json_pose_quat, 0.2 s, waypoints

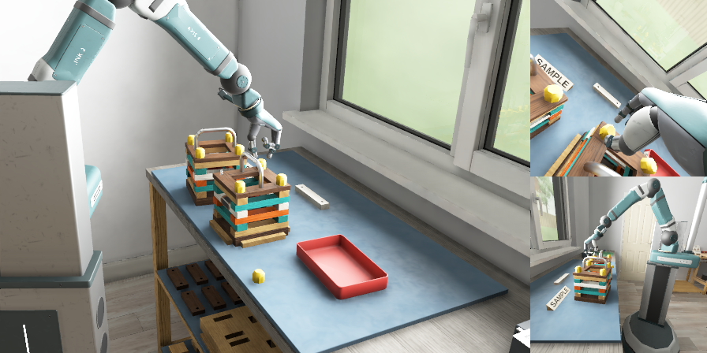R 325 -488 196, -1 11 -99, 39 -91 -11, 16, tips 15 25 123, 16 68 125, 6 43 74. Base. Camera -1079 -396 714, 92 -7 -38, -6 -100 3
{"arm": {"position": [0.325, -0.488, 0.196], "rotation": [0.056, -0.978, -0.201, -0.008], "gripper": 0.016, "thumb": [0.015, 0.025, 0.123], "index": [0.016, 0.068, 0.125], "middle": [0.006, 0.043, 0.074]}, "base": [0.000, 0.000, 0.000]}

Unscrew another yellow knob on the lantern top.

{"arm": {"position": [0.323, -0.488, 0.185], "rotation": [0.056, -0.991, -0.075, -0.095], "gripper": 0.013, "thumb": [0.015, 0.023, 0.124], "index": [0.016, 0.069, 0.126], "middle": [0.006, 0.043, 0.075]}}
